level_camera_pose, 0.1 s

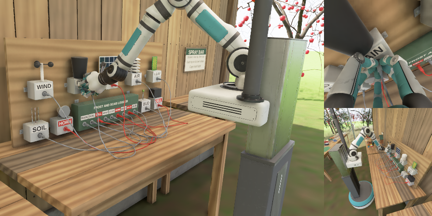R -365 273 1356, -72 43 54, 35 90 -26, 14, tips 0 -12 139, 15 -2 145, 11 13 143, -10 12 142, -13 -2 145. Base. Camera 514, 1 25 97, 100 -6 0
R409568589428543554535590474014t500500500i500500500m500500500r500500500l500500500 B500500500

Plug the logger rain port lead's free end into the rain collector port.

R409568589427543554535590474023t500493506i506496502m502503503r497504504l493496502
